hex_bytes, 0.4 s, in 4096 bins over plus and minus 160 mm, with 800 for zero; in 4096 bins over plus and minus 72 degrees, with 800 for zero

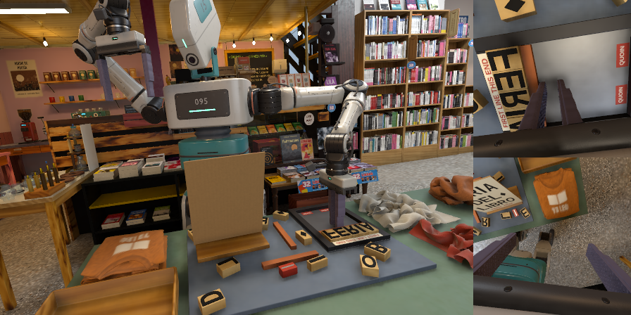R -316 -60 754, 0 100 0, -98 0 19, 128. L 292 390 732, 0 100 0, -21 0 98, 20. Base. Camera 423, -2 20 98, 100 8 0

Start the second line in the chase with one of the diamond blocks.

8008008008008008000007FA8107FF800800800D7F800800800
